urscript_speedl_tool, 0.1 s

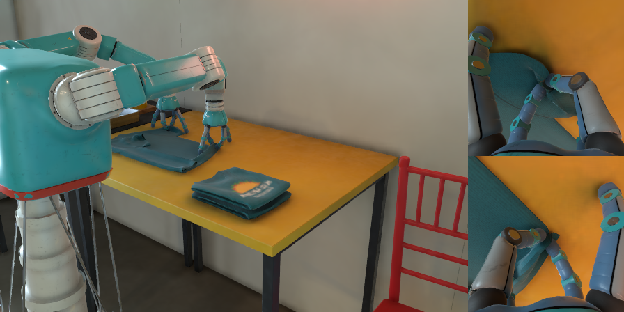R -66 521 1471, 0 100 1, 80 0 -60, 2, tips 0 -9 122, 75 0 122, 0 6 120, -77 0 121. L -248 521 1671, 0 100 0, 46 0 89, 1, tips 0 8 121, 76 0 121, 0 -6 120, -75 0 122. Base. Camera 534, 0 36 93, 100 1 0

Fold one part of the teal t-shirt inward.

speedl(in_tool([-0.005, -0.008, -0.030, 0.00, 0.00, 0.00]), a=5) # right
rq_move(255) # right
set_thumb([0.000, 0.000, 0.000]) # right
set_index([0.000, 0.000, 0.000]) # right
set_middle([0.000, 0.000, 0.000]) # right
set_ring([0.011, 0.000, -0.001]) # right
speedl(in_tool([0.009, -0.004, -0.020, 0.00, 0.00, 0.00]), a=5) # left
rq_move(255) # left
set_thumb([0.000, 0.000, 0.000]) # left
set_index([0.000, 0.000, 0.000]) # left
set_middle([0.000, 0.000, 0.000]) # left
set_ring([0.000, 0.000, 0.000]) # left
set_base([0.000, 0.000, 0.00])
